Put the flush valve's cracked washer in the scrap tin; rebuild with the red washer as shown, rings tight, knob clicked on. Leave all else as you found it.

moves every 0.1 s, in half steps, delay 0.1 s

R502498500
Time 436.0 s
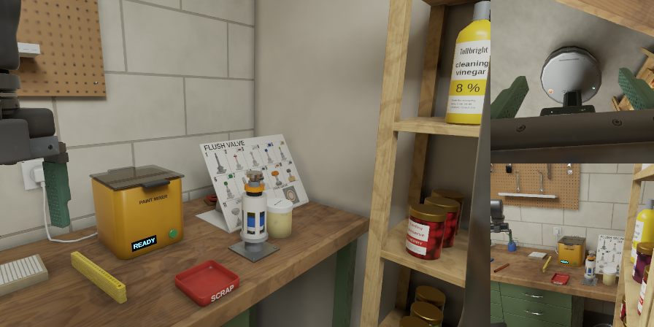C512 R442537315500600500540500592110e518456267

R502494500
R502480498e500482500
R502464498e500464500
R502456498e500454500
R502460500e498456500
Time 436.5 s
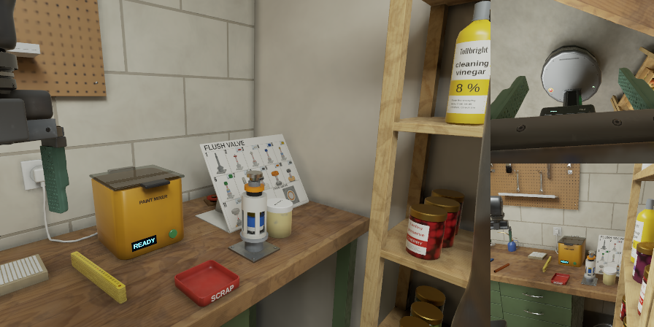C512 R442531315500600500540500592110e518452267

R500472500e498468500
hold
hold
hold
hold
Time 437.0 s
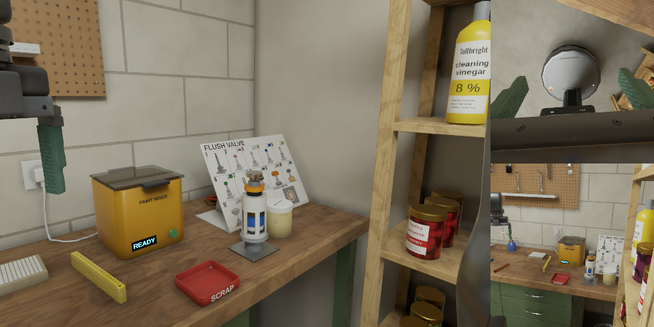C512 R442527315500600500540500592110e518445267

hold
R514510482503508506500
R527520462506516513500
R543528444511522519500
R548534437513524520500
R541534442511522519500
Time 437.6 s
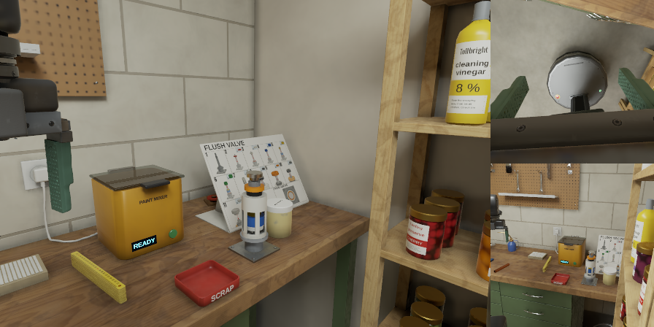C512 R447531309492600505549500587110e528444262

R531524458508518513500
R517512477503510508500
R505504493
R500502500500500500500
hold
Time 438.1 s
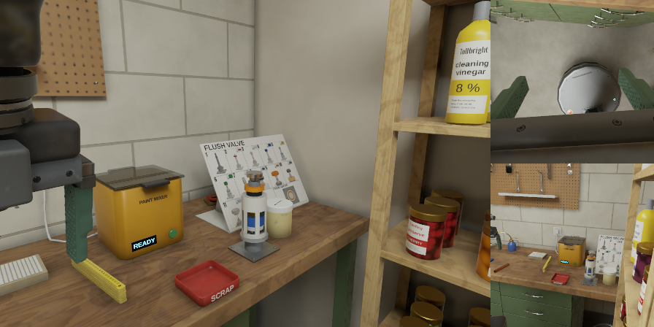C512 R454536299483598512560500580110e542443258

hold
hold
R500498500 B504496494
B511490483
B519483471
B527475459
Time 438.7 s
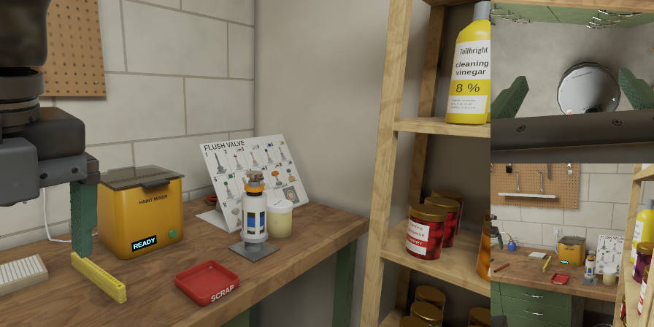C512 R454536305483598513563500578110e539443264

B533468449
B538463440
B542459432
B545455427
B547452423
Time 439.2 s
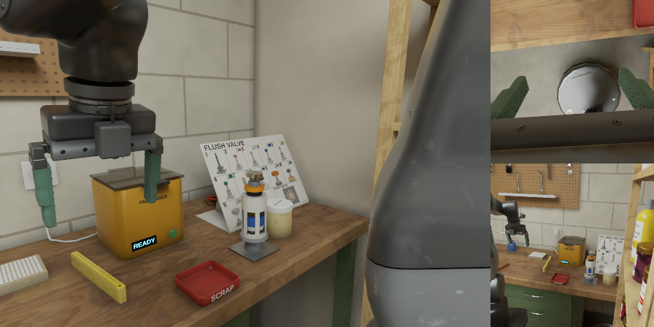C512 R457536345486598516576500565110e534443286

B548451422
B548451422
B547453424
B544456429
B540460436
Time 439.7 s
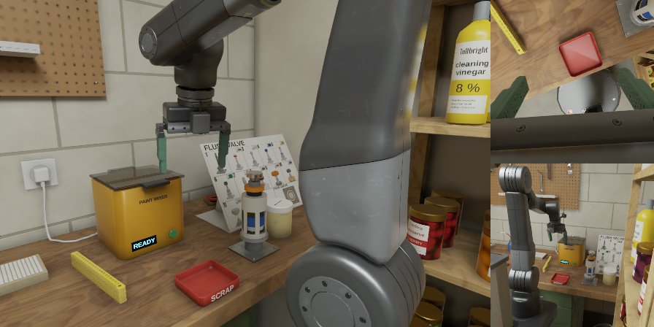C512 R477537404491598519591500541110e534443325

B535465444
B530472453
B523479464
B516486475
B508493488
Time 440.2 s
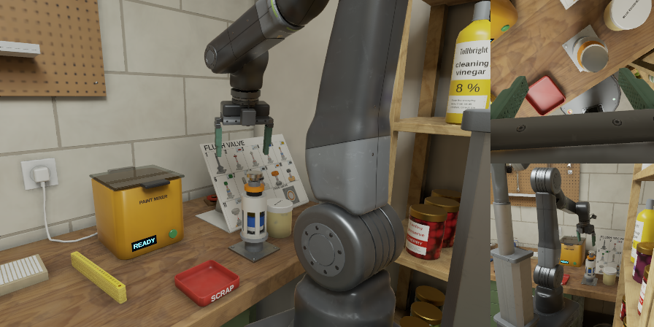C512 R501537441495598520598500522110e541443352

hold
hold
hold
hold
R506524503490500497460
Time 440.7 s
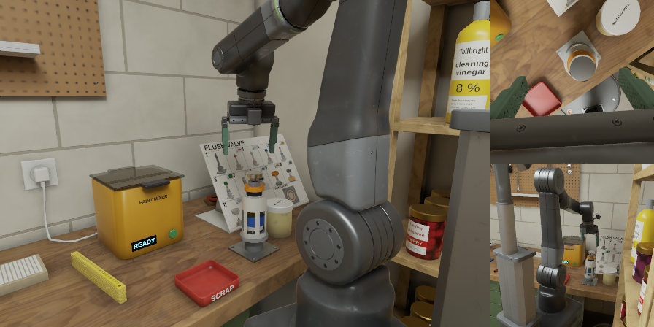C512 R502536442496598521598500520110e541443353

R514546502477500495460
R517562506471500494460
R517562506473500494500
R510554503483500496462
R504540499
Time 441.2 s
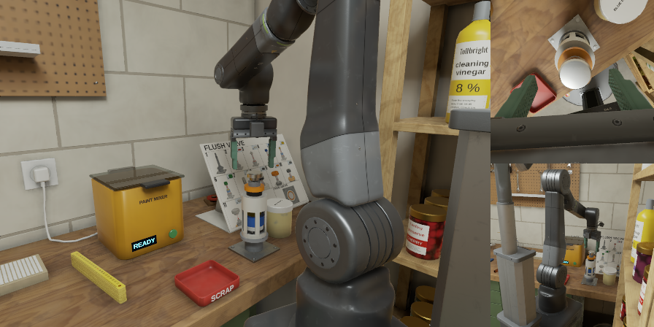C512 R506548443500600502598500520076e533444366

R502520498
hold
hold
hold
R500500498
hold
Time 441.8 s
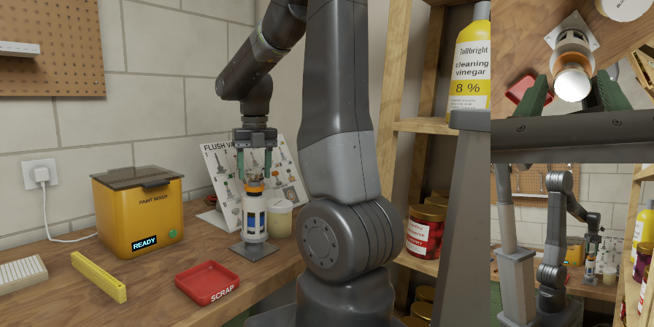C512 R506554443500600500598500520059e531444370

hold
hold
R500498500500500500476
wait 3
R500500498
hold
R500500498500500500492
hold
hold
R500490498
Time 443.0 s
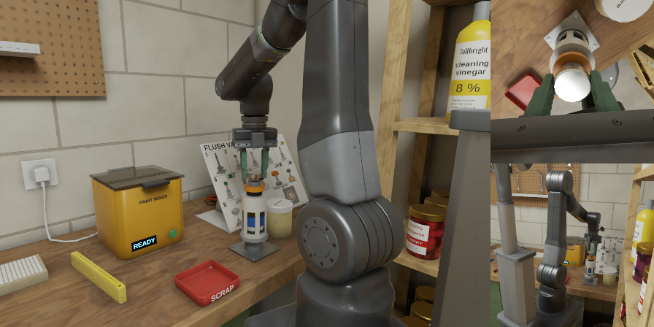C512 R506553443500600500598500520042e531444370

R502482498
R508470503500506500500
R518474516500514500500
R543496537500528500500
R566524558500544500500
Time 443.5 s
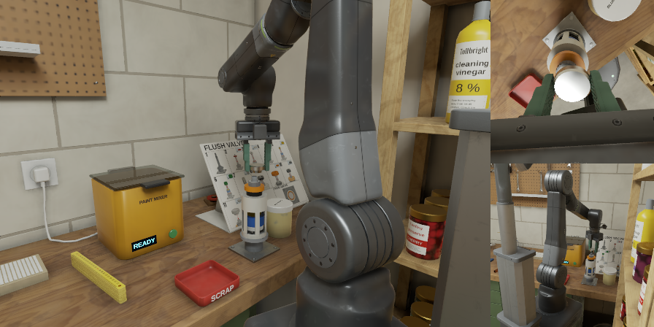C512 R511549447500600500600500510042e532444370

R582546570500556500500
R587558573500558500500
R587566573502558498500
R586568571502558498500
R584570569502558498500
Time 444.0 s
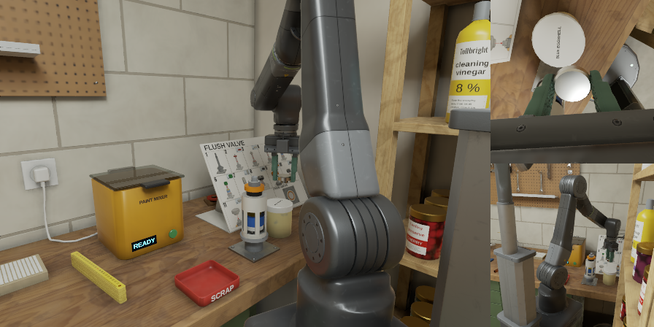C512 R533564466500600499591500458042e532450392

R584570569502558500500
R582572570502556500500
R582574570502556498500
R582576568502556498500
R580576568502554498500
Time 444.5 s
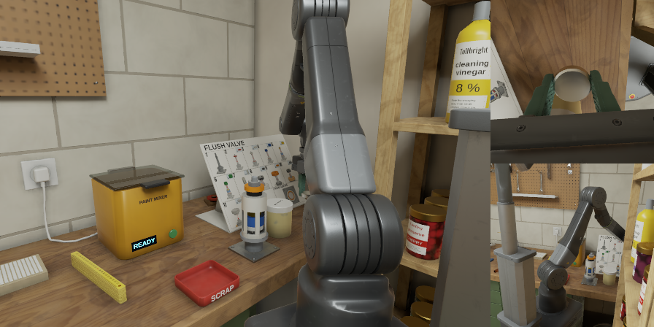C512 R553582483500600499562500421042e537460413

R575576564502552500500
R568574557502548500500
R548562540502534500500
R525546521502518498500
R509530507502508498500
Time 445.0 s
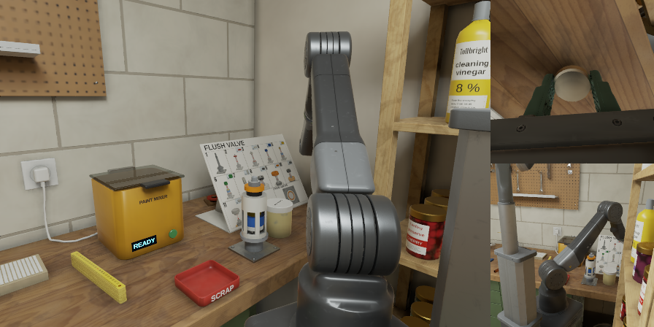C512 R570602498500600500526500403042e548479435

R502520500
R500510498
hold
R498502498
hold
R500498498
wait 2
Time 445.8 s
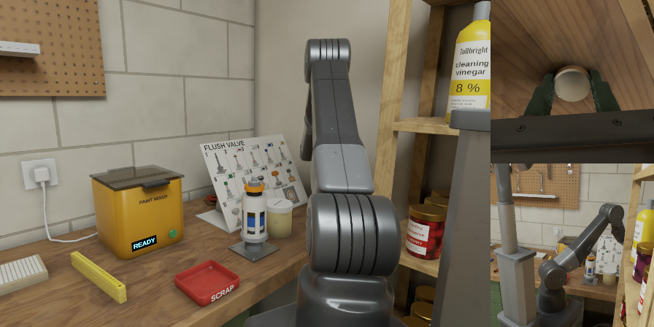C512 R571604498500600500524500403042e548480436

hold
R497498496500500500517
hold
hold
R500498498
hold
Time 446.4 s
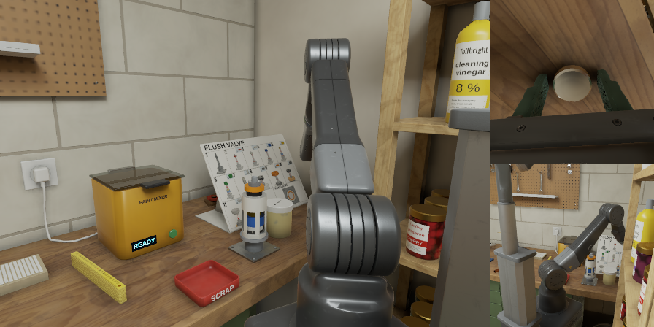C512 R571604498500600500524500403059e548480436

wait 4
R497496496
hold
hold
hold
R499474496500500500483
R495444495
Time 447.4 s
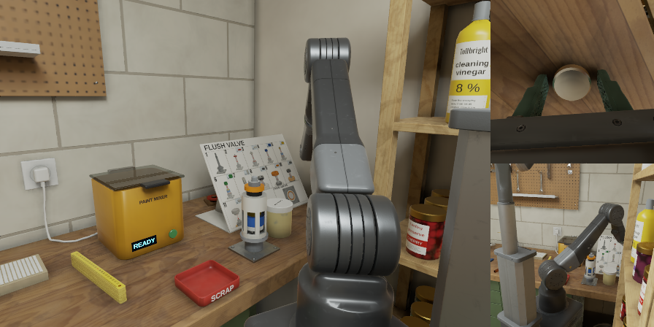C512 R570604498500600500524500403059e548480436

R481414482500508500500
R463400467500518500500
R445396451500526500500
R433404440500530500500
R425414436500534500500
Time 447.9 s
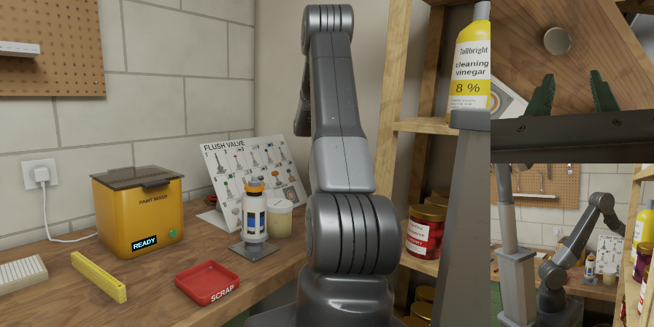C512 R560578489500600500507500400042e541463417

R420420432498538500500
R418426428498540500500
R415430425500540500500
R413434423500540500500
R411440421500540502500
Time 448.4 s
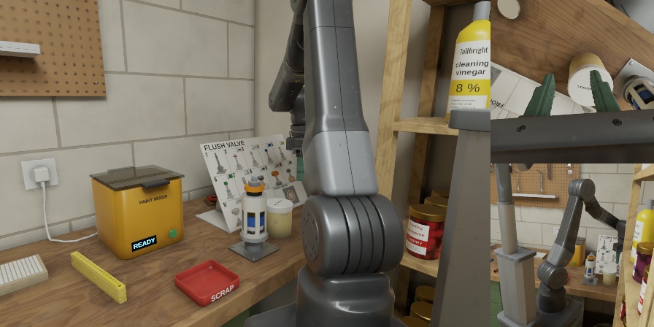C512 R538558470501600500472501404042e534450392

R409446422498542502500
R408452420498544500500
R406464418498546500500
R406480420500544502500
R425512436500534502500
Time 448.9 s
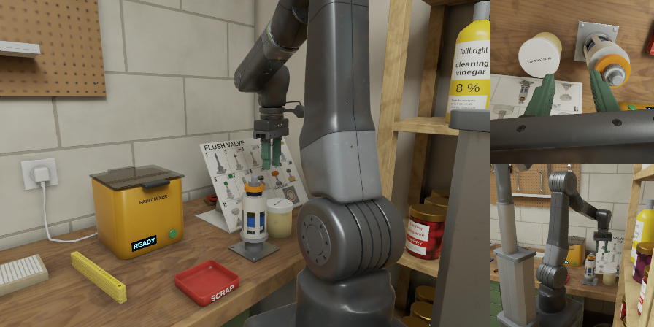C512 R516548451500600500439501420042e532445373

R447538455498524500500
R473550477498514500500
R491546493
R500526498
R500508500
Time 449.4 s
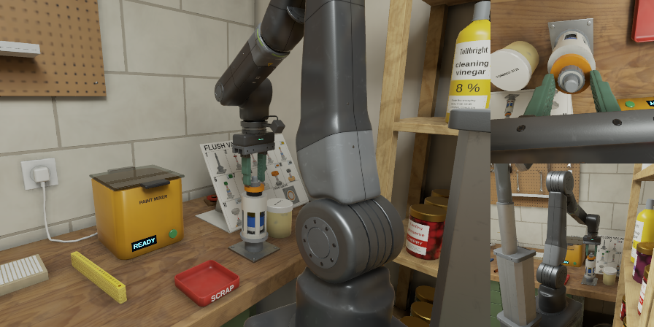C512 R506557443501600500428500431042e530445371

R500500500
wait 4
R502500500
hold
hold
hold
R500500500500500500480
hold
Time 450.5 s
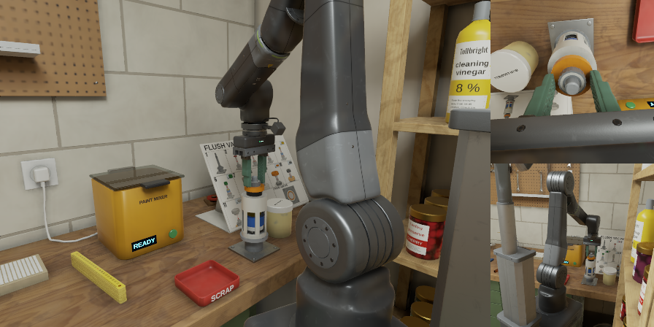C512 R506558443500600500428500431042e530445372

hold
hold
hold
hold
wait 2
R502498498500450500500
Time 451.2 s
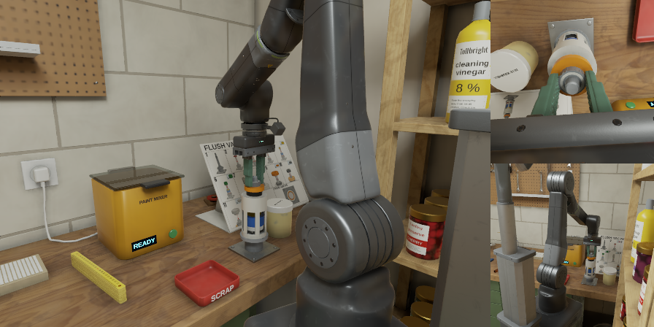C512 R506558443500600500428500431031e530445372

R502498498500400500500
R502498498500380500500
R502498498500380500500
R502498498500378500500
R502498498500378500500
